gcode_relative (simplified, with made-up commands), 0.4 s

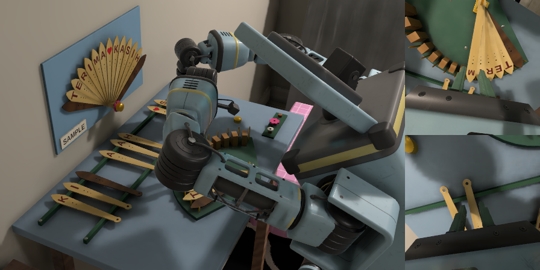R 644 -197 843, 0 0 -100, 4 100 0, 29. L 492 34 895, -1 -2 -100, -17 99 -2, 29. Base. Camera 45 1042 1700, 33 -75 -57, -91 -42 3

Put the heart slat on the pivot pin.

T2 G91 G1 X88.7 Y24.9 Z-7.9 A-0.1 B-0.1 C-4.7 S28.8
